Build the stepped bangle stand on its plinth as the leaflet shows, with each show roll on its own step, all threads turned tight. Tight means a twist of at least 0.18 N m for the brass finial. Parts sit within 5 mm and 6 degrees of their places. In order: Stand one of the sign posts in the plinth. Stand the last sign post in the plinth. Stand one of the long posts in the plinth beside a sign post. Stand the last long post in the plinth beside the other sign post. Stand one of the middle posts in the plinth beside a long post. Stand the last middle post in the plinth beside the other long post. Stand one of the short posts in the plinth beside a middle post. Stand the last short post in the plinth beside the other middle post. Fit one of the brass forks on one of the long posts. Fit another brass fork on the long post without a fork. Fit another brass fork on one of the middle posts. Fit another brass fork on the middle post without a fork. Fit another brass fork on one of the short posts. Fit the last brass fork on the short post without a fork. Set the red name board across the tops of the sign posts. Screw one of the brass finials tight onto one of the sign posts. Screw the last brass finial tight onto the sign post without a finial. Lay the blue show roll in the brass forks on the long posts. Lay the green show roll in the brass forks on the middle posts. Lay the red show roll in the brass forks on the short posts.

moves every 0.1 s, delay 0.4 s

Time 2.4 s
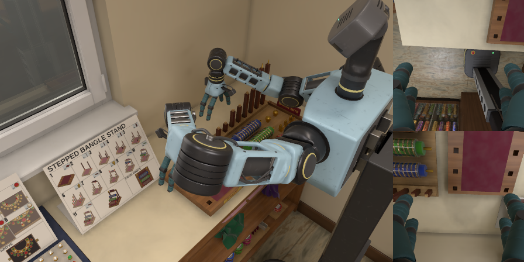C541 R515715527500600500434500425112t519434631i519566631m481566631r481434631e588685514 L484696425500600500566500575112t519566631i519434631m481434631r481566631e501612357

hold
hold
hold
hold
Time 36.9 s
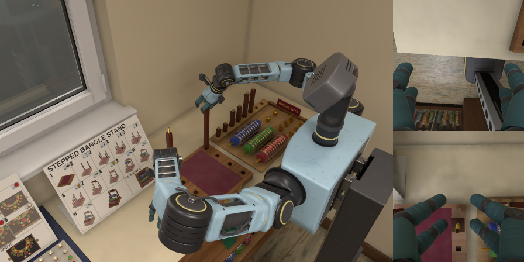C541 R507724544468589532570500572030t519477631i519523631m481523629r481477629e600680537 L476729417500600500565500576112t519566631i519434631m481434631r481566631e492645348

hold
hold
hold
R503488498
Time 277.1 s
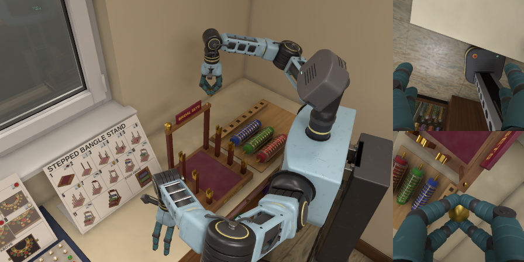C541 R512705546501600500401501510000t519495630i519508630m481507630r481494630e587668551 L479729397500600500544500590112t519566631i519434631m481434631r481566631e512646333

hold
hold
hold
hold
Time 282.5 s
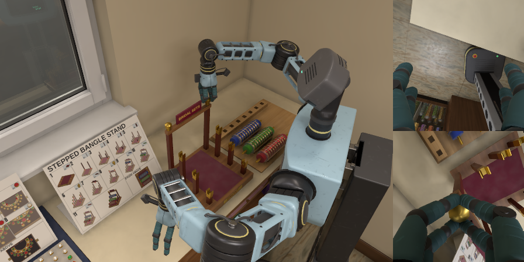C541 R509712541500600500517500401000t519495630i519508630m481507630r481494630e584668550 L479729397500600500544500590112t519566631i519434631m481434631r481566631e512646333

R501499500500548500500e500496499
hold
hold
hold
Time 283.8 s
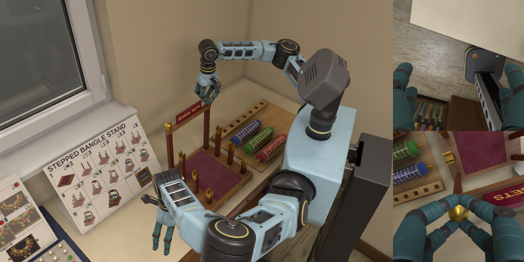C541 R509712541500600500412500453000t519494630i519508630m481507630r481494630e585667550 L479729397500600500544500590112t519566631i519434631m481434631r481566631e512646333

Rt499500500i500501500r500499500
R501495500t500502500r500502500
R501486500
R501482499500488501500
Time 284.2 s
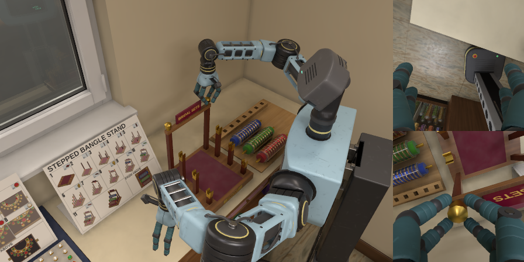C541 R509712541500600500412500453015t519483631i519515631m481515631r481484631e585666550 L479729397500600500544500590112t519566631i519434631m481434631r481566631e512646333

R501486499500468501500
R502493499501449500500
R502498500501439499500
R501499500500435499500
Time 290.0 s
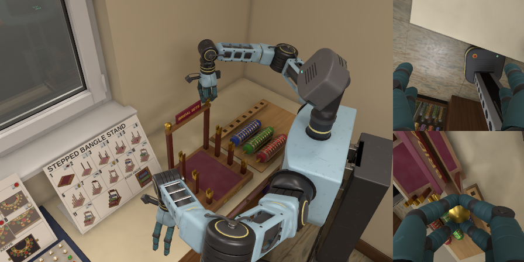C541 R509713541501600500476500597000t519494630i519507630m481507630r481495631e584671550 L479729397500600500544500590112t519566631i519434631m481434631r481566631e512646333

R501499499501566500500
R502498499501566500500
R502498499501566501500e499495499
R501499500500567501500
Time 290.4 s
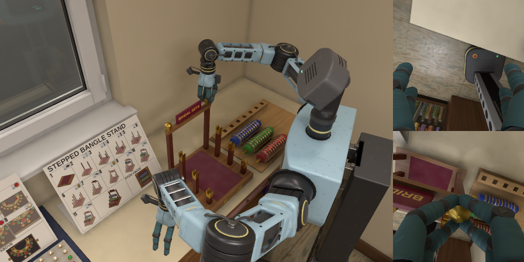C541 R509713541500600500551500586000t519494630i519507630m481507630r481495631e584671550 L479729397500600500544500590112t519566631i519434631m481434631r481566631e512646333

R501499500500567501500
R501498500500566500500
R502498499500566500500
R501499499500566500500
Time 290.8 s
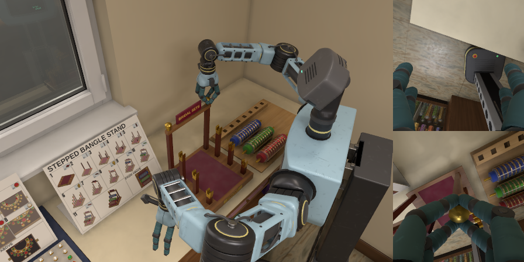C541 R509713541500600501596500526000t519494630i519507630m481507630r481495631e584670550 L479729397500600500544500590112t519566631i519434631m481434631r481566631e512646333

R502499499500566500500
R502499499500566500500
R502499500500566500500e498495499
R501499500500567500500
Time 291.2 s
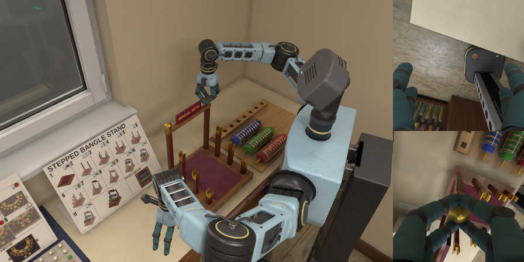C541 R509713541500600500587500451000t519494630i519507630m481507630r481495631e584670550 L479729397500600500544500590112t519566631i519434631m481434631r481566631e512646333

R501499500500567500500
R501498499500566500500
R501498499500566500500
R501499499500566500500
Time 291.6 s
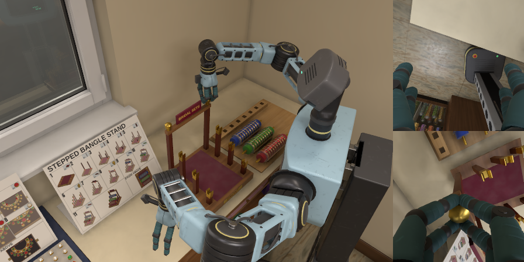C541 R509713541500600500529500404000t519494630i519507630m481507630r481495631e585669550 L479729397500600500544500590112t519566631i519434631m481434631r481566631e512646333

R501499499500563501500
R502499499500545501500
hold
R501498500500509500500
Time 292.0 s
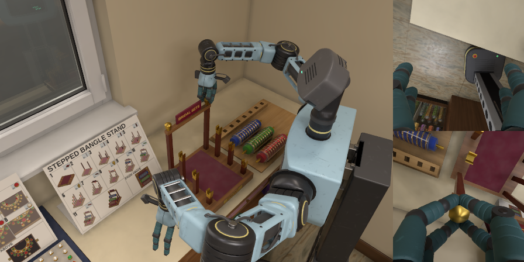C541 R509713541500600500454501411000t519494630i519507630m481507630r481495631e584668550 L479729397500600500544500590112t519566631i519434631m481434631r481566631e512646333

hold
hold
hold
Rt500505497i500490495m500490495r500510494
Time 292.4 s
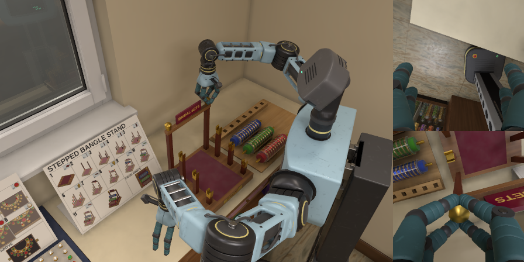C541 R509713541500600501413500450000t519494630i519507630m481507630r481495631e585668550 L479729397500600500544500590112t519566631i519434631m481434631r481566631e512646333

R502499499t500500499i500497498m500497498r500502498
Rt500493501i500505500m500505500r500494500
Rt499491501i500508501m500508501r500491501
Rt499491501i500509501m500508501r500490501
Ri500508501m500507501
Rt500499500m500505500r500497500
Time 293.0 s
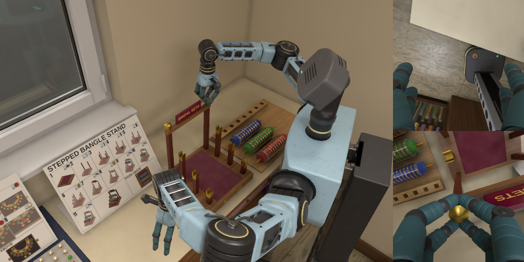C541 R509713541500600501412500452000t519494630i519507630m481507630r481494630e584668550 L479729397500600500544500590112t519566631i519434631m481434631r481566631e512646333

Rm500502500
R501494499i500499500m500499500r500501500
R501485500i500498500
R501481500500488500500m500498500
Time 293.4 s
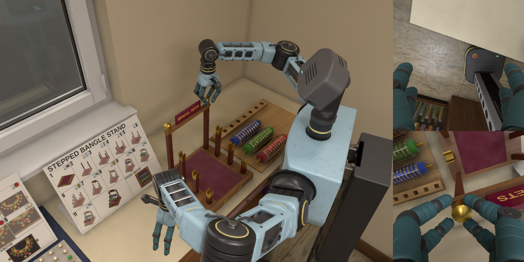C541 R509712541500600501412500452014t518484631i519515631m481515631r481485631e585668550 L479729397500600500544500590112t519566631i519434631m481434631r481566631e512646333

R502486500500468500500e497493498
R501493499500449500500
R501498499500439500500
R501499499500435500500
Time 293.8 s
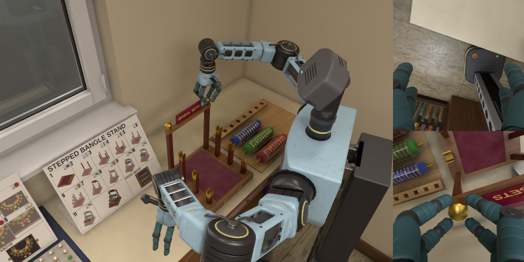C541 R509711541500600500412500452015t518485631i519516631m481516631r481485631e584668550 L479729397500600500544500590112t519566631i519434631m481434631r481566631e512646333

R501500500500434500500
R502500500500434500500
R502500500501434500500
R501499499501434500500
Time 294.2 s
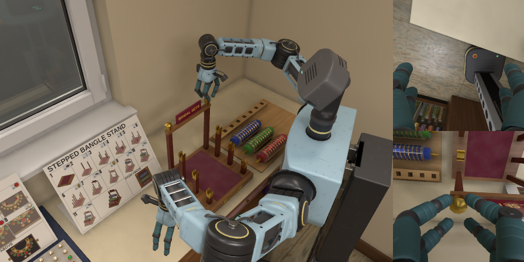C541 R509707541500600500444500417014t518485631i519515631m481515631r481485631e584666550 L479729397500600500544500590112t519566631i519434631m481434631r481566631e512646333

R501499499501434500500e497498499
R501499499500434499500
R501499500500434500500
R501500500500434500500
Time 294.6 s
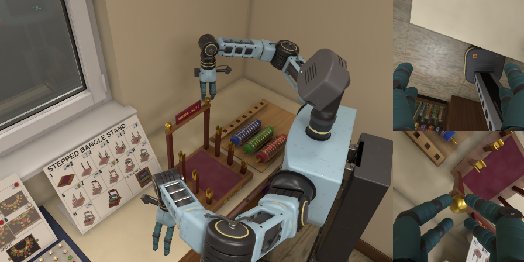C541 R509707541500600500517500401014t518485631i519515631m481515631r481485631e584668550 L479729397500600500544500590112t519566631i519434631m481434631r481566631e512646333

R501500500500434500500
R502500499500434500500
R502499499500433500500
R502499499500433500500
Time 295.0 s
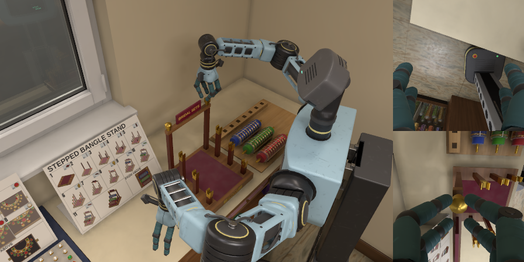C541 R509707541500600500581500441014t518485631i519515631m481515631r481485631e584668550 L479729397500600500544500590112t519566631i519434631m481434631r481566631e512646333

R501500500500434500500
R501500500500434500500e498498499
R501499500500434500500
R501499500500434500500
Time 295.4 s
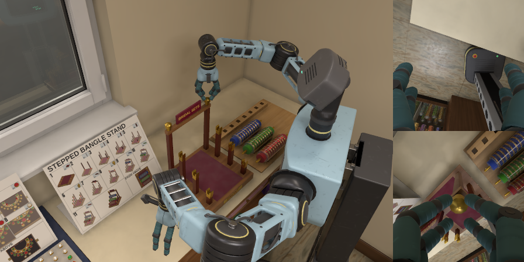C541 R509707541500600500599500514014t518485631i519515631m481515631r481485631e583669550 L479729397500600500544500590112t519566631i519434631m481434631r481566631e512646333

R502499500500434500500
R502500500500434500500
R501500500500434500500
R501500499500434500500
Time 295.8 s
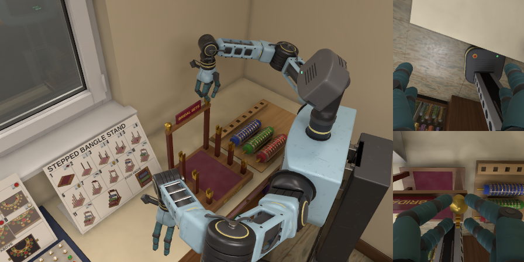C541 R509707541500600500561500579014t518485631i519515631m481515631r481485631e583669550 L479729397500600500544500590112t519566631i519434631m481434631r481566631e512646333

R501499499500434500500
R501499499500434500500
R501499500500434500500e500500500
R501505500500445500500
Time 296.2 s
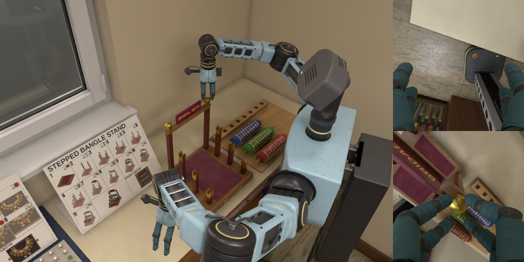C541 R509707541500600501488499599014t518485631i519515631m481515631r481485631e583670550 L479729397500600500544500590112t519566631i519434631m481434631r481566631e512646333

R502514500500465499500
R502518500
hold
R501506500
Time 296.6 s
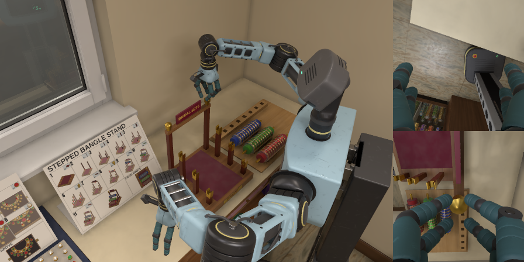C541 R509707541500600501422499563014t518485631i519515631m481515631r481485631e583670550 L479729397500600500544500590112t519566631i519434631m481434631r481566631e512646333

R501501499
hold
hold
Rt500505500i500495500m500495500r500506500
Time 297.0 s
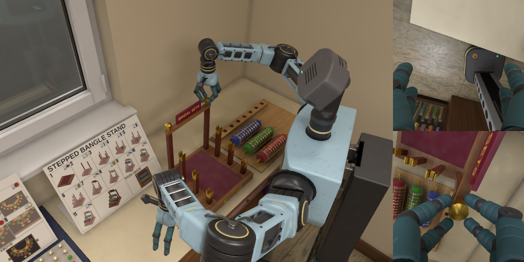C541 R509712541501600501407500537014t518485631i519515631m481515631r481485631e584672550 L479729397500600500544500590112t519566631i519434631m481434631r481566631e512646333

hold
Rt500505500i500495500m500495500r500506500
Rt500505500i500495500m500495500r500506500
Rt500505500i500494500m500495500r500506500
Rt500499500i500494500m500500499
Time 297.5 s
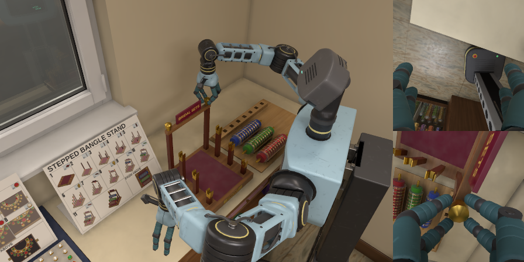C541 R509712541501600501407500537013t518486631i519515631m481514631r481486631e584672550 L479729397500600500544500590112t519566631i519434631m481434631r481566631e512646333

Rt500502499i500496498m500496498r500504498
Rt500505497i500492496m500491496r500509495
Rt500509496i500488493m500486494r500513493
Rt500509496i500487493m500486494r500514493
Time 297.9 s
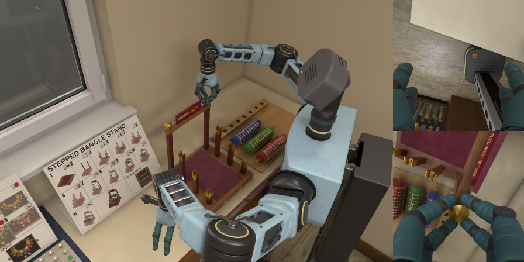C541 R509712541501600501407500537002t518491631i519510632m481510632r481492632e584672550 L479729397500600500544500590112t519566631i519434631m481434631r481566631e512646333

R501499500500512501500
R501499500500532501500
R501499500500551501500
R502498499500561500500
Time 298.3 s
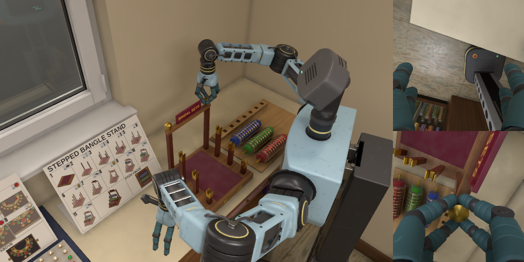C541 R509712541501600501407500537000t519493630i519507631m481507631r481494631e584672550 L479729397500600500544500590112t519566631i519434631m481434631r481566631e512646333

R502498499500565500500e498495499
R501498499500566501500
R501498500500566501500
R502499500500566501500
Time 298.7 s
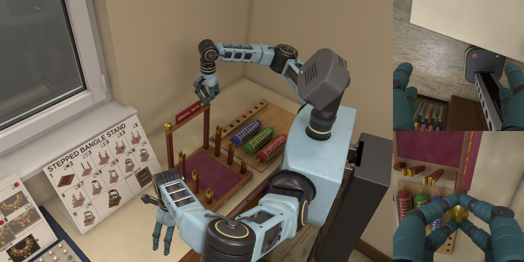C541 R509713541500600501422500562000t519494630i519507630m481507630r481494631e584672550 L479729397500600500544500590112t519566631i519434631m481434631r481566631e512646333

R502499500500566500500
R502499499500567500500
R502498500500567500500
R501498500501566501500
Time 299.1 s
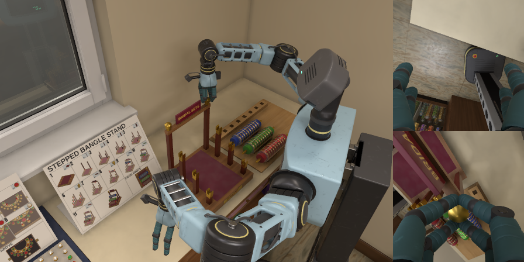C541 R509713541500600500486500599000t519494630i519507630m481507630r481494631e584671550 L479729397500600500544500590112t519566631i519434631m481434631r481566631e512646333

R501498500501566500500e499496499
R502498499501566500500
R502498499500567500500
R502498499500566501500
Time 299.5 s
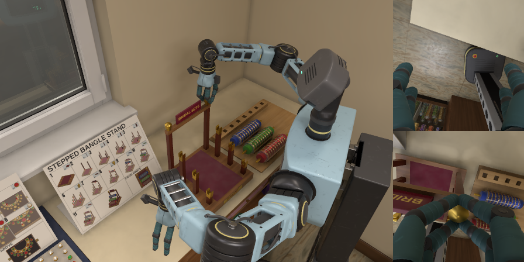C541 R509713541500600500559500581000t519494630i519507630m481507630r481494631e584671550 L479729397500600500544500590112t519566631i519434631m481434631r481566631e512646333

R501498500500566501500
R501498500500566500500
R502498500500567500500
R502498499500567500500e498495499
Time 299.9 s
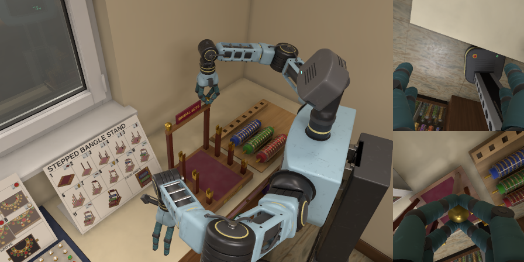C541 R509713541500600500599499517000t519494630i519507630m481507630r481494631e584670550 L479729397500600500544500590112t519566631i519434631m481434631r481566631e512646333

R502498500501566500500
R502498500500566500500
R502498500500566500500
R502498500500567500500
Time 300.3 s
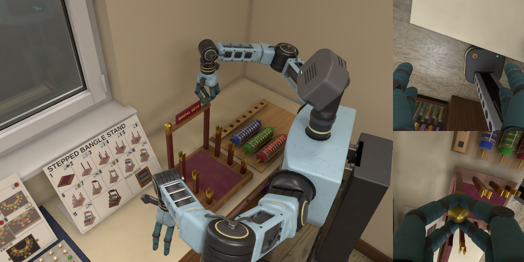C541 R509713541500600500582500443000t519494630i519507630m481507630r481494631e584671550 L479729397500600500544500590112t519566631i519434631m481434631r481566631e512646333

R502498500500566500500
R502498500500566500500
R502498500500566500500
R502498499500567500500
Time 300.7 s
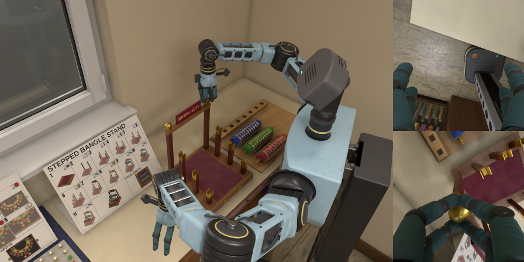C541 R509713541500600500519500402000t519494630i519507630m481507630r481494631e584669550 L479729397500600500544500590112t519566631i519434631m481434631r481566631e512646333

R501498499500555500500e499496499
R501498500500534501500
hold
R502498500500505500500
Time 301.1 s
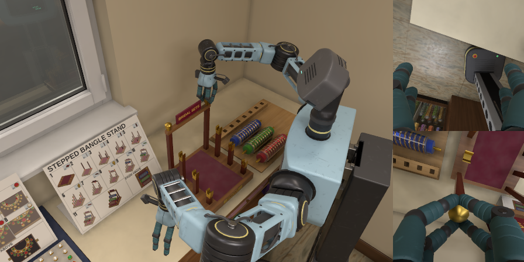C541 R509713541500600500445500416000t519494630i519507630m481507630r481494631e584670550 L479729397500600500544500590112t519566631i519434631m481434631r481566631e512646333

hold
hold
Ri500489495m500489495r500512494
Rt500503499i500493497m500493497r500507496
